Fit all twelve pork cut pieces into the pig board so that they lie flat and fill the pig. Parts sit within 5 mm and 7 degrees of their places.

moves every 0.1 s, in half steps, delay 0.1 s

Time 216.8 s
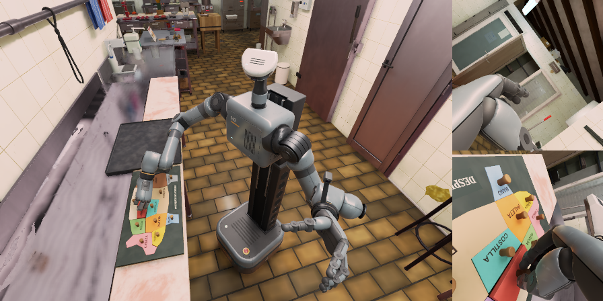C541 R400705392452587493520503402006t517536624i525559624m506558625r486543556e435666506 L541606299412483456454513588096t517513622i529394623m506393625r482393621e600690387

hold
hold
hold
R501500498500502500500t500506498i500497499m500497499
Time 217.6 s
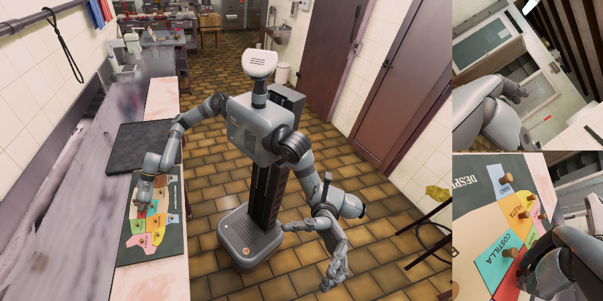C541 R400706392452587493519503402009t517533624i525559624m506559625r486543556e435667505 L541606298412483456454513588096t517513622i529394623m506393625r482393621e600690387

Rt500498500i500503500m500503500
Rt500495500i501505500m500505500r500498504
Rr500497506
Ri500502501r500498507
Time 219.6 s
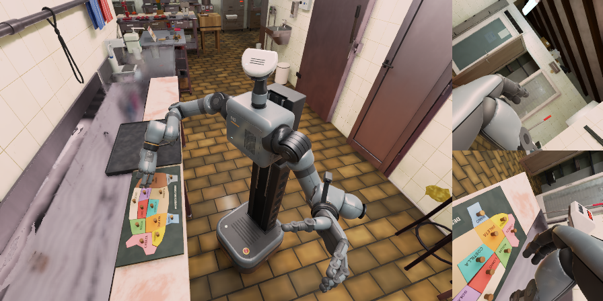C541 R411670403452587493519502402055t517511624i527583625m506582625r487540566e431653515 L541606299412483456454513588096t517513622i529394623m506393625r482393621e600690387

R525500525
R516500516
R510500508
R503502504
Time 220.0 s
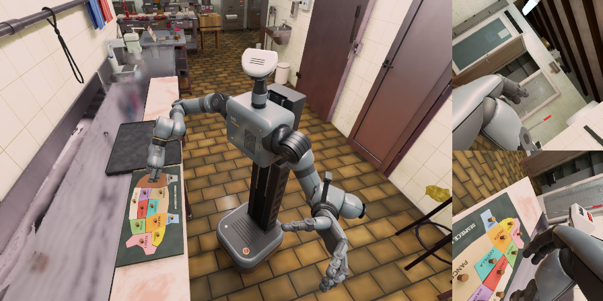C541 R417670409452587493519502402055t517511624i527583625m506582625r487540566e433652522 L541606299412483456454513588096t517513622i529394623m506393625r482393621e600690387

hold
hold
hold
hold
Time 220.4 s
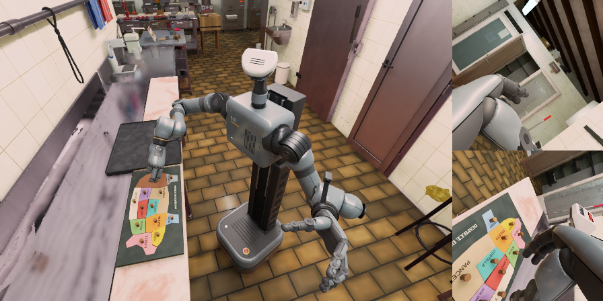C541 R417670410452587493519502402055t517511624i527583625m506582625r487540566e434652522 L541606299412483456454513588096t517513622i529394623m506393625r482393621e600690387

hold
hold
hold
hold
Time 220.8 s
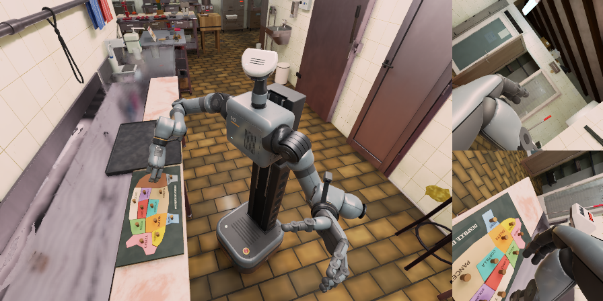C541 R417670410452587493519503402055t517511624i527583625m506582625r487540566e434652522 L541606299412483456454513588096t517513622i529394623m506393625r482393621e600690387

hold
hold
hold
hold
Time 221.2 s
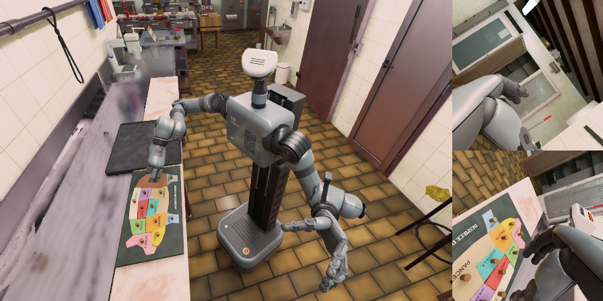C541 R417670410452587493519503402055t517511624i527583625m506582625r487540566e434652522 L541606299412483456454513588096t517513622i529394623m506393625r482393621e600690387

done
